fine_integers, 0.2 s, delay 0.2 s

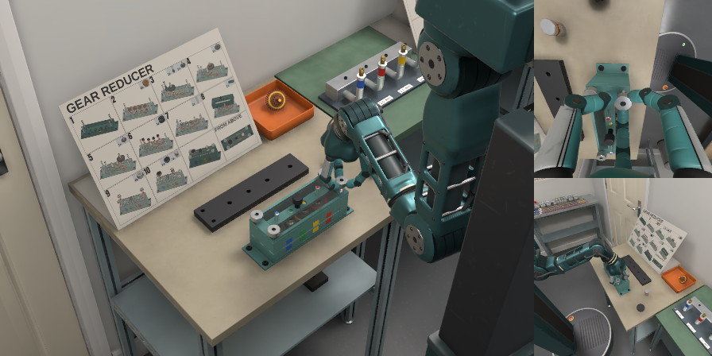R 382 -48 111, 0 1 -100, -94 35 0, 19, tips 0 -18 151, 16 9 151, -15 9 151. Base. Camera -499 666 1243, 61 -36 -71, -52 -85 -1
38185,-4808,11103,-17898,25761,66,1897,0,-1780,15088,1560,901,15072,-1520,877,15067,0,0,0

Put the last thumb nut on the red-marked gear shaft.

38121,-4705,10315,-17879,25765,63,416,0,0,14152,-728,-406,13620,679,-435,13635,-7,0,-3
